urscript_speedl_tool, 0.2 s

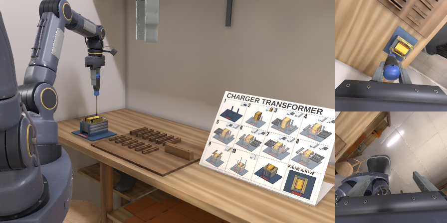R -40 12 615, 0 100 0, 20 0 -98, 110. L -327 252 1515, -2 100 1, -23 1 -97, 31. Base. Camera 493, 1 25 97, 100 -3 0

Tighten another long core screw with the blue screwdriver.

speedl(in_tool([0.000, 0.000, 0.000, 0.00, 0.00, 0.00]), a=5) # right
rq_move(0) # right
speedl(in_tool([-0.002, -0.003, 0.000, 0.04, 0.00, 2.11]), a=5) # left
rq_move(204) # left
set_base([0.000, 0.000, 0.00])
